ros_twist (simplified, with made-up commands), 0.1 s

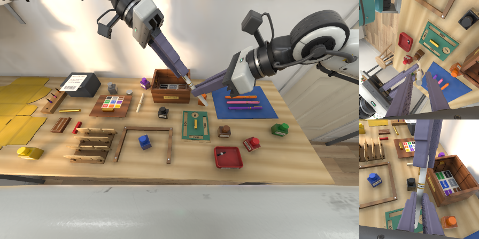R 442 -58 181, 30 64 -71, 90 -43 0, 12. L 467 -4 232, -30 -64 -71, 69 37 -63, 29. Base. Head 0 56. Camera 141 0 454, 56 0 -83, 0 -100 0

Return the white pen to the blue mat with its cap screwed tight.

right_twist: {linear: {x: 0.000, y: 0.000, z: 0.000}, angular: {x: 0.00, y: 0.00, z: 0.00}}
right_gripper: {position: 0.000}
left_twist: {linear: {x: 0.001, y: 0.000, z: 0.000}, angular: {x: 0.01, y: 0.02, z: -0.05}}
left_gripper: {position: 0.000}
cmd_vel: {linear: {x: 0.000, y: 0.000}, angular: {z: 0.00}}
head: {pan: 0.00, tilt: 0.00}
